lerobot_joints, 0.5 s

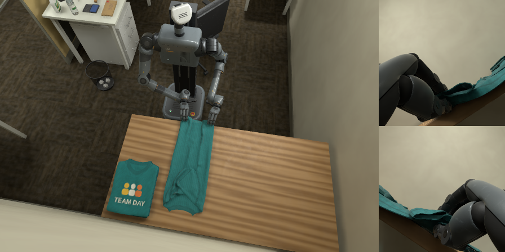R joints 29 16 -89 81 -71 -82 115, 469 106 20, 87 10 -48, 47 7 88, 2, tips 18 39 121, 24 56 124, 6 58 124, -13 54 121. L joints -33 21 -10 110 10 25 5, 468 290 20, 87 -14 -47, -47 7 -88, 1, tips 16 -35 124, 24 -52 125, 6 -53 126, -13 -48 122. Torso joints 582. Base. Camera 1208 262 1557, -41 -7 -91, -16 99 0
{"right_j1.pos": 29.5, "right_j2.pos": 15.9, "right_j3.pos": -89.1, "right_j4.pos": 80.9, "right_j5.pos": -71.5, "right_j6.pos": -82.5, "right_j7.pos": 114.8, "right_grip.pos": 2, "right_thumb_x.pos": 17.6, "right_thumb_y.pos": 38.6, "right_thumb_z.pos": 121.4, "right_index_x.pos": 24.4, "right_index_y.pos": 56.3, "right_index_z.pos": 123.5, "right_middle_x.pos": 5.6, "right_middle_y.pos": 57.8, "right_middle_z.pos": 123.7, "right_ring_x.pos": -13.2, "right_ring_y.pos": 54.0, "right_ring_z.pos": 121.2, "left_j1.pos": -33.2, "left_j2.pos": 20.6, "left_j3.pos": -10.3, "left_j4.pos": 110.3, "left_j5.pos": 10.2, "left_j6.pos": 24.6, "left_j7.pos": 4.5, "left_grip.pos": 1, "left_thumb_x.pos": 16.1, "left_thumb_y.pos": -35.1, "left_thumb_z.pos": 124.4, "left_index_x.pos": 23.9, "left_index_y.pos": -51.9, "left_index_z.pos": 125.4, "left_middle_x.pos": 5.6, "left_middle_y.pos": -52.6, "left_middle_z.pos": 125.6, "left_ring_x.pos": -12.6, "left_ring_y.pos": -47.7, "left_ring_z.pos": 121.5, "t1.pos": 581.5, "forward.pos": 0.0, "left.pos": 0.0, "turn_left.pos": 0.0}

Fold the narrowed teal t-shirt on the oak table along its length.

{"right_j1.pos": 29.8, "right_j2.pos": 18.9, "right_j3.pos": -86.0, "right_j4.pos": 91.1, "right_j5.pos": -62.8, "right_j6.pos": -79.7, "right_j7.pos": 106.4, "right_grip.pos": 0, "right_thumb_x.pos": 18.6, "right_thumb_y.pos": 47.1, "right_thumb_z.pos": 118.4, "right_index_x.pos": 24.4, "right_index_y.pos": 50.3, "right_index_z.pos": 121.5, "right_middle_x.pos": 5.6, "right_middle_y.pos": 55.5, "right_middle_z.pos": 122.7, "right_ring_x.pos": -13.3, "right_ring_y.pos": 53.8, "right_ring_z.pos": 121.2, "left_j1.pos": -34.6, "left_j2.pos": 22.1, "left_j3.pos": -8.0, "left_j4.pos": 119.7, "left_j5.pos": 9.8, "left_j6.pos": 9.1, "left_j7.pos": 7.8, "left_grip.pos": 0, "left_thumb_x.pos": 21.4, "left_thumb_y.pos": -72.4, "left_thumb_z.pos": 106.4, "left_index_x.pos": 22.0, "left_index_y.pos": -28.7, "left_index_z.pos": 114.5, "left_middle_x.pos": 5.6, "left_middle_y.pos": -40.8, "left_middle_z.pos": 119.4, "left_ring_x.pos": -12.2, "left_ring_y.pos": -47.0, "left_ring_z.pos": 121.2, "t1.pos": 581.5, "forward.pos": 0.0, "left.pos": 0.0, "turn_left.pos": 0.0}
